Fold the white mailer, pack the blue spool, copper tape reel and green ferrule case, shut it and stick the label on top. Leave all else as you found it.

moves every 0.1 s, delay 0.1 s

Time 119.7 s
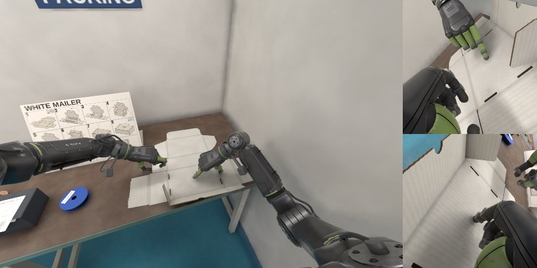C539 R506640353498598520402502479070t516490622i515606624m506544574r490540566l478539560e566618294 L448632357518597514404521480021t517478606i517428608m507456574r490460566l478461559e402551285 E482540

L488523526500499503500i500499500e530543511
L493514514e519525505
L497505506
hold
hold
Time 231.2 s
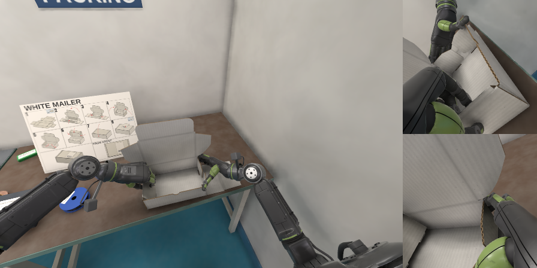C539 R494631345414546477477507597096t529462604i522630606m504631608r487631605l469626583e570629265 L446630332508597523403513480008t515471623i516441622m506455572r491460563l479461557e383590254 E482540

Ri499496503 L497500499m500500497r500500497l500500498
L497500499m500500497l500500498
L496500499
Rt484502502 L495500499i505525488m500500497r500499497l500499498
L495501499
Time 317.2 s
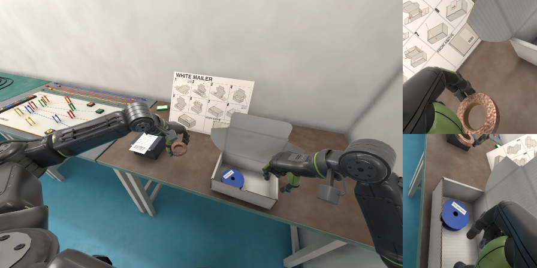C542 R554605312500600500434500575022t515521624i515573625m506543574r490540566l478539559e601606248 L479609351500600500434500425061t515493625i524417625m506418625r490457556l478459551e393573305 E518542

L550498468500514500500
L554499474500515499500
L556500483500514499500e545510526
L557500489500514500500
L556500493500514500500
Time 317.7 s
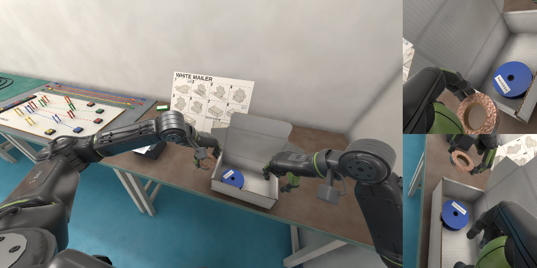C542 R554605312500600500434500575022t515521624i515573625m506543574r490540566l478539559e601606248 L508610339500600500417500445061t515493625i524417625m506418625r490457556l478459551e415579318 E518542

L553501495500513499500
L543500497500510499500
L532499497500507499500
L516499498
L504499499
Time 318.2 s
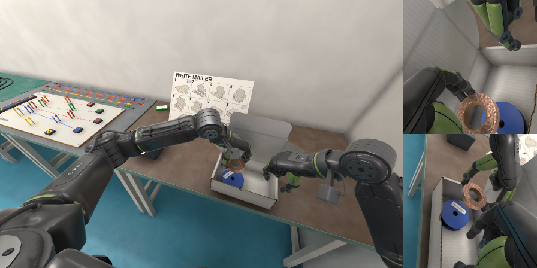C542 R554605311500600500434500575022t515521624i515573625m506543574r490540566l478539559e601606248 L529610338500600499409500459061t515493625i524417625m506418625r490457556l478459551e432581323 E518542

hold
hold
hold
hold
L499499500
L498499500
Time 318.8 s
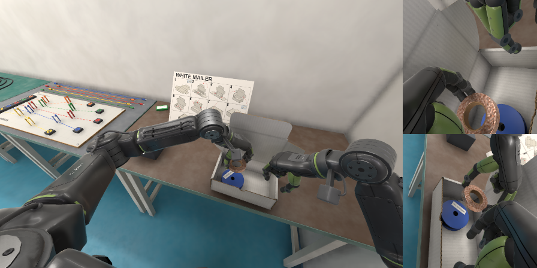C542 R554605311500600500434500575022t515521624i515573625m506543574r490540566l478539559e601606248 L529610338500600500409500459061t515493625i524417625m506418625r490457556l478459551e433581323 E518542

hold
hold
hold
L500514498500501501500
L500530498
L500537498
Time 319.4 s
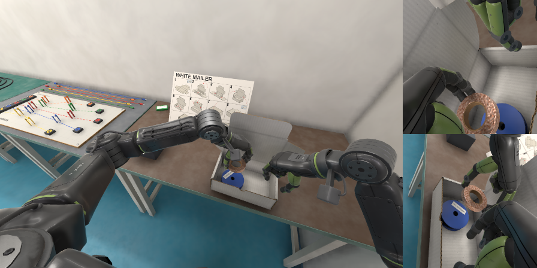C542 R554605312500600500434500575022t515521624i515573625m506543574r490540566l478539559e601606248 L529613338500600500409500459061t515493625i524417625m506418625r490457556l478459551e433582323 E518542

L499535499501500500500
L499528499
L499520499
L500514499
L500510499
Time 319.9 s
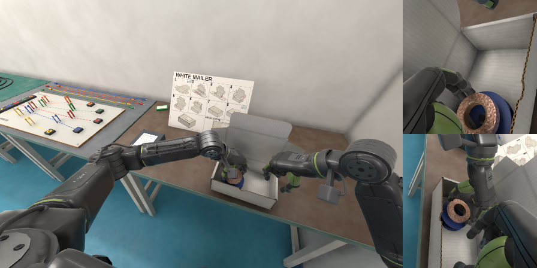C542 R554605311500600500434500575022t515521624i515573625m506543574r490540566l478539559e601606248 L529631338499600500408499460061t515493625i524417625m506418625r490457556l478459551e432591318 E518542

L500506499
hold
hold
hold
R517500494500505500500 L498501499
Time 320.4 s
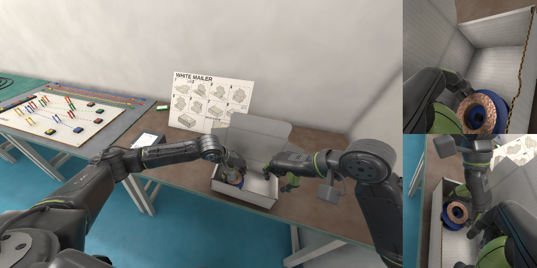C542 R554605312500600500434500575022t515521624i515573625m506543574r490540566l478539559e601606248 L529633338500600500408500460061t515493625i524417625m506418625r490457556l478459551e432592318 E518542

R536500488500510500500 L498500499t501485499i499507500m500507499
R546500484500513500500 L499500499500500500500t500495500i500502500m500502500
R547500483500514500500 L499497499t500501500i500499500m500499500
R540500485500512500500 L498482499t500503500i500497500m500497500
R530499489500509500500e507498477 L498465500t500501500i500499500m500499500e500482509
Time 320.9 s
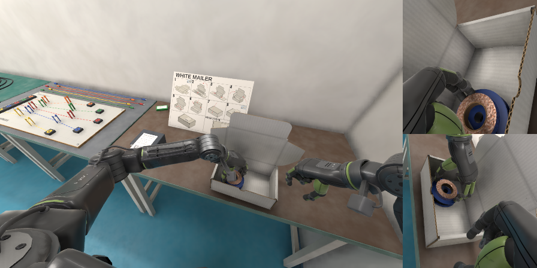C542 R572605306500600500448500586022t515521624i515573625m506543574r490540566l478539559e609604233 L529632338500600500408500460063t515495624i524416625m506417625r490457556l478459551e431592318 E518542

R515499494 L494454500t500502500i500496500m500497500
L486452499t500513499i500485500m500484500r500501502l501502503
L470464499t500515499i500481499m500480500r500502506l501502505
L453479500500499500500r500502504l500501504
L445489500500498500500r500502506l500500502
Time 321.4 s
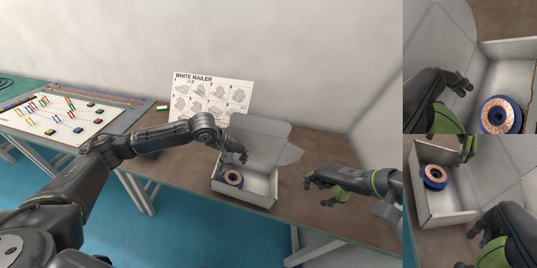C542 R580605303500600500455500589022t515521624i515573625m506543574r490540566l478539559e610604227 L522612338500600501408500460089t515506624i524401626m507403626r490458558l479460553e426582322 E518542

L444492500m500498500r500501505l500499503
L445493500
L446493500499499501500l500500503
L450493499r500500501
L454494499500499500500
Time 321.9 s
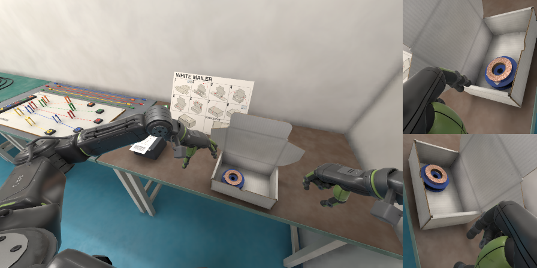C542 R580605303500600500455500589022t515521624i515573625m506543574r490540566l478539559e611604227 L493607338500600500410500457096t515511623i524396624m507395625r490460565l478460558e399575310 E518542

L463495500500499500500
R500499499 L474495500l501501501
L487497499
L496499499500499501500
hold
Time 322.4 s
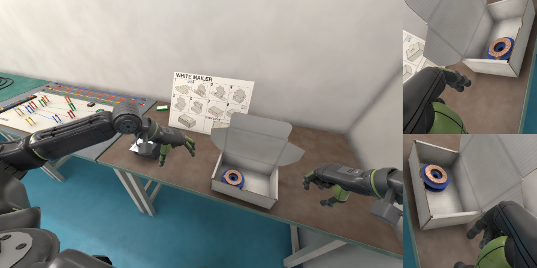C542 R580605303500600500455500589022t515521624i515573625m506543574r490540566l478539559e611604227 L476605338500600500410500456096t515511623i524396624m507395625r490460566l479461559e386568299 E518542

L500499500500500500500
L500499499
hold
hold
hold
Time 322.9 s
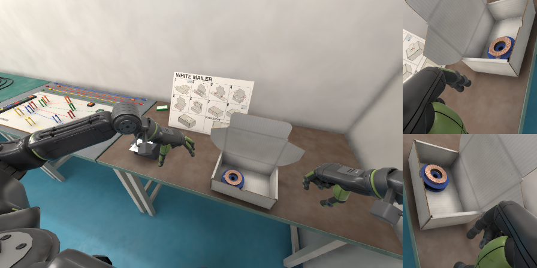C542 R580605303500600500455500589022t515521624i515573625m506543574r490540566l478539559e611604227 L476605338500600500410500456096t515511623i524396624m507395625r490460566l479461560e385568299 E518542

hold
L501499499
hold
L500499499
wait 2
B499502498
B498507491
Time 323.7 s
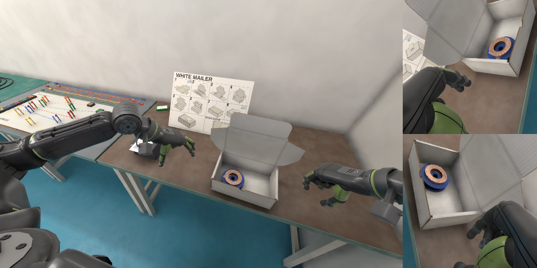C542 R580605303500600500455500589022t515521624i515573625m506543574r490540566l478539559e611604227 L476605338500600500410500456096t515511623i524396624m507395625r490460566l479461560e386568299 E518542

B495515481
B492523471
B489531462
B488538454
B486545446
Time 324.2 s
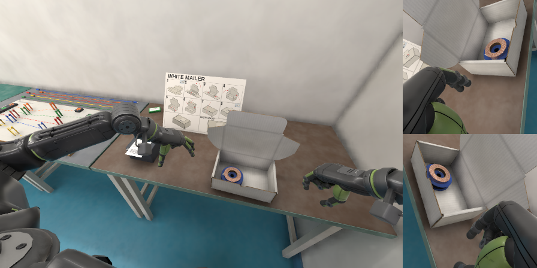C542 R580605303500600500455500589022t515521624i515573625m506543574r490540566l478539559e612604230 L475605338500600500410500456096t515511623i524396624m507395625r490460566l479461560e385567297 E518542

B485550439
B483555433
B483559428
B482562424
B482563422
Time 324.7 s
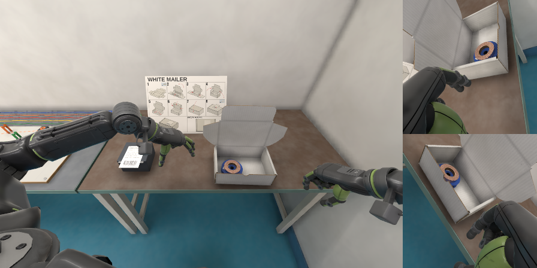C542 R580605303500600500455500589022t515521624i515573625m506543574r490540566l478539559e611604228 L476605339500600500410500456096t515511623i524396624m507395625r490460566l479461560e385568300 E518542

B481565421
B481565421
B482564422
B483562424
B483558429
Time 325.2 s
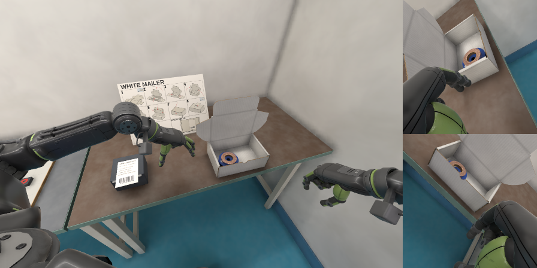C542 R580605303500600500455500589022t515521624i515573625m506543574r490540566l478539559e611604228 L476605339500600500410500456096t515511623i524396624m507395625r490460566l479461560e386568300 E518542

B484554434
B485549440
B486543446
B488537454
B491530463
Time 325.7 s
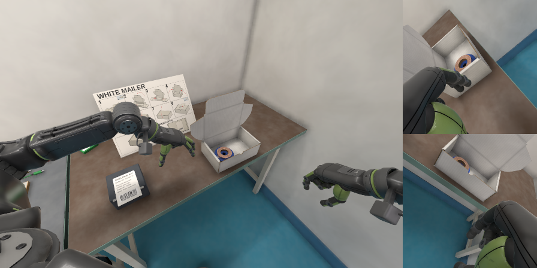C542 R581605303500600500455500589022t515521624i515573625m506543574r490540566l478539559e614604230 L476605339500600500410500456096t515511623i524396624m507395625r490460566l479461560e387568297 E518542

B493522473
B495514482
B497506492
hold
hold
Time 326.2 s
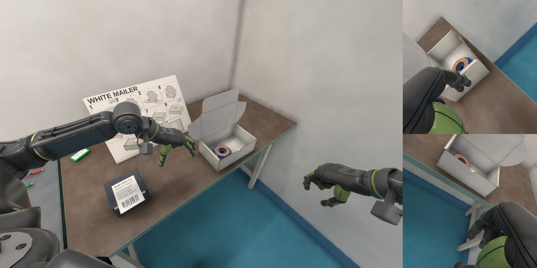C542 R581605303500600500455500589022t515521624i515573625m506543574r490540566l478539559e612604227 L476605338500600500410500456096t515511623i524396624m507395625r490460566l479461560e387568299 E518542

hold
hold
hold
hold
hold
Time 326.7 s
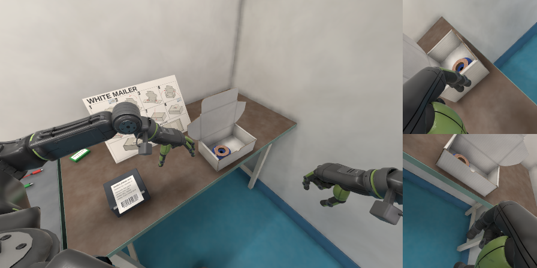C542 R580605303500600500455500589022t515521624i515573625m506543574r490540566l478539559e611604227 L476605338500600500410500456096t515511623i524396624m507395625r490460566l479461560e386568299 E518542

hold
L483500499500498500500
L465500500500495500500
L453500499500493500500
L449501499500493500500
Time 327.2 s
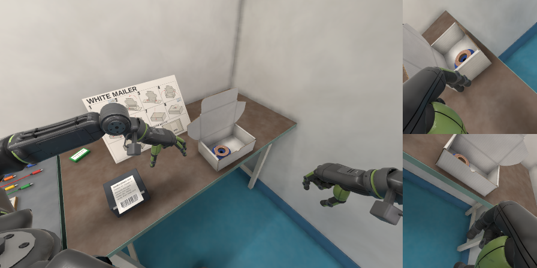C542 R580605303500600500455500589022t515521624i515573625m506543574r490540566l478539559e611604227 L463605339500600500413500450096t515511623i524396624m507395625r490460566l479461560e377560288 E518542

L447502500500493500500
L447502501500492500500
L447502501500492500500
L448501500500492500500
L447501500500492500500e497479470
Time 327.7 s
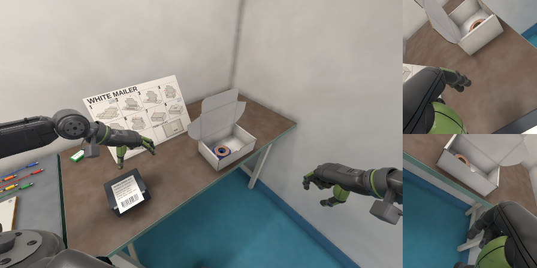C542 R580605303500600500455500589022t515521624i515573625m506543574r490540566l478539559e611604227 L434607339500600500421501438096t515511623i524396624m507395625r490460566l479461560e370541268 E518542

L447501500500493501500
L448501501500493501500
L447502501499492501500
L447501500500492500500
L448501501500493500500
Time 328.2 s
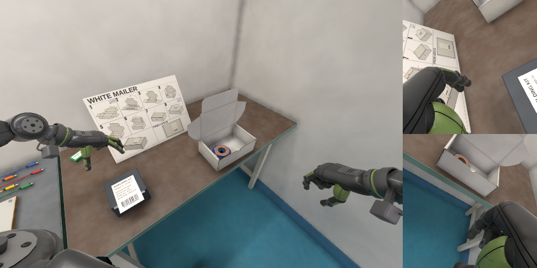C542 R580605303500600500455500589022t515521624i515573625m506543574r490540566l478539559e611604228 L408608340500600500430500428096t515511623i524396624m507395625r490460566l479461560e370536258 E518542

L449501506500493501500
L450501513500492501500
L454502522500492501500
L458502530500493501500
L461501534500493500500
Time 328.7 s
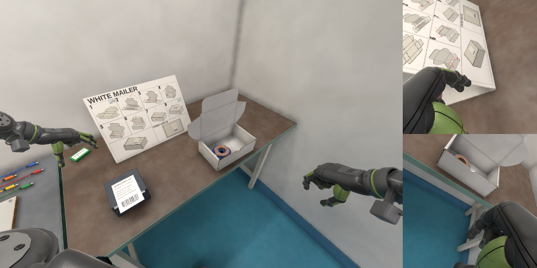C542 R580605303500600500455500589022t515521624i515573625m506543574r490540566l478539559e611604228 L379609349500600500442500419096t515511623i524396624m507395625r490460566l479461560e369541260 E518542

L462501535500492500500
L461501535500492501500
L461502535500493501500
L466507531500493501500
L471514526501494501500
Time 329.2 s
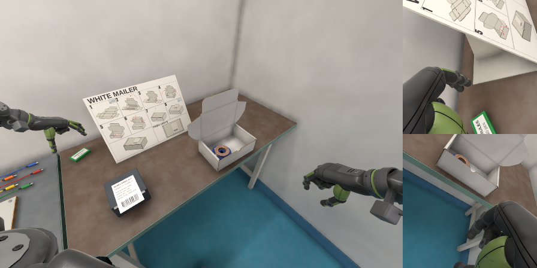C542 R581605303500600500455500589022t515521624i515573625m506543574r490540566l478539559e611604227 L358611368501600500454500411096t515511623i524396624m507395625r490460566l479461560e374554281 E518542

L481521516501496501500
L492527506
L498521499
L500507498500500501500
hold
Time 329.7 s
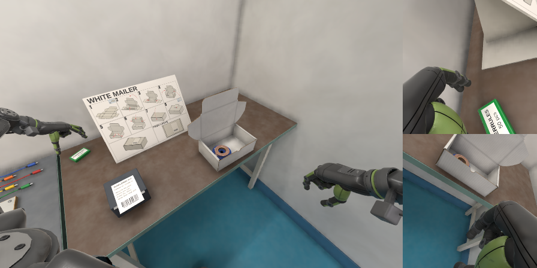C542 R581605303500600500455500589022t515521624i515573625m506543574r490540566l478539559e611604227 L353622372501600500456501410096t515511623i524396624m507395625r490460566l479461560e379561290 E518542

hold
L501499499
hold
L501502499
L502513498500499501500
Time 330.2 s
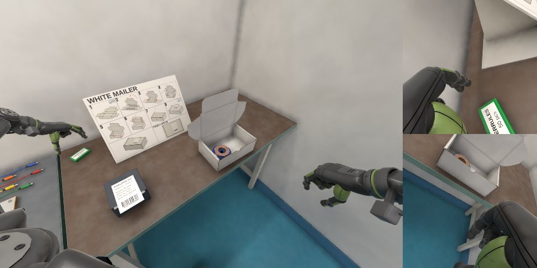C542 R581605303500600500455500589022t515521624i515573625m506543574r490540566l478539559e611604227 L353622372500600500457500410096t515511623i524396624m507395625r490460566l479461560e379562291 E518542

L503523498
L502527498
L501527499
L501525499
L501520498
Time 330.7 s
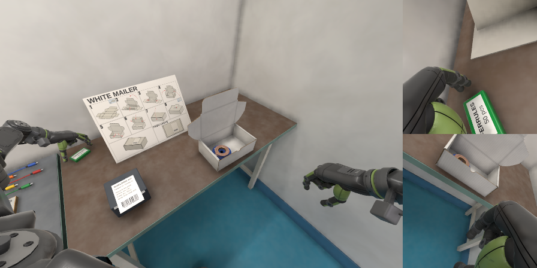C542 R581605303500600500455500589022t515521624i515573625m506543574r490540566l478539559e611604227 L353636372500600500457500410096t515511623i524396624m507395625r490460566l479461560e383569294 E518542

L501510498
L501505497
Lm499500501
hold
hold
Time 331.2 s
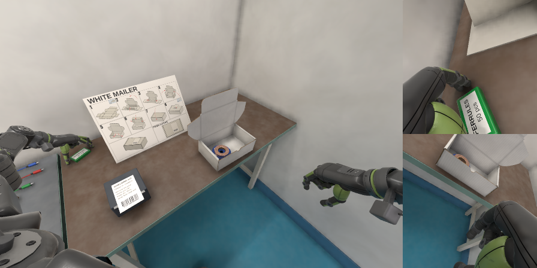C542 R580605303500600500455500589022t515521624i515573625m506543574r490540566l478539559e611604228 L353638373500600502457502410096t515511623i524396624m507395625r490460566l479461560e383571296 E518542

L501501499
L501499499t500496501i500507501m499507501
L501499499i500508501m500506501
Lt500494501i500507501
L500499497t500494500i500505500m500506500
Li500505500
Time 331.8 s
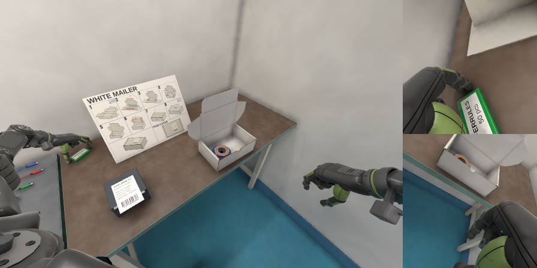C542 R580605303500600500455500589022t515521624i515573625m506543574r490540566l478539559e611604227 L353638373500600501457501410090t515506625i524404626m507397625r490460566l479461560e383570295 E518542

Lt500496500m500506500
Lt500495500i500504500m500506501
Lt500495500i500505500m500507501
Lt500495500i500505500
Lt500498500i500505500
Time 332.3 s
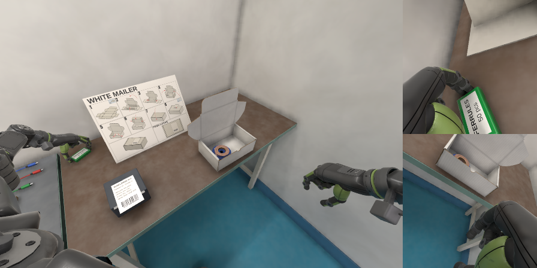C542 R580605303500600500455500589022t515521624i515573625m506543574r490540566l478539559e611604227 L353638373500600501457501410077t515499624i524411625m507402625r490460566l479461560e383570295 E518542

Lt500501500i500499500m500506500
Li500499500
hold
Lt500499500m500506500
hold
Lm500506501
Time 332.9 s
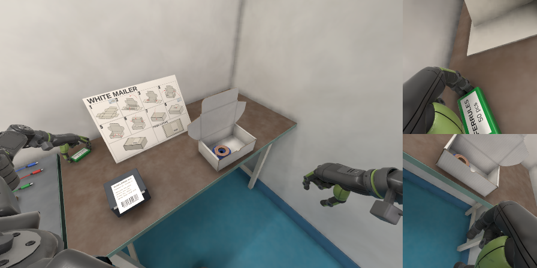C542 R580605303500600500455500589022t515521624i515573625m506543574r490540566l478539559e611604227 L353638373500600501457501410077t515500624i524410625m507406625r490460566l479461560e383570295 E518542

Lm500506501
hold
hold
Lm500505500
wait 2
Lt500495500i500502500m500502500
Lt500488501i499506501m499505500r500500498l500499498
Lt500481500i499509500m499508499r500500497l500500497
Li499509500m499510499l501500497
Lt501483500i500510500r500500497l501500497
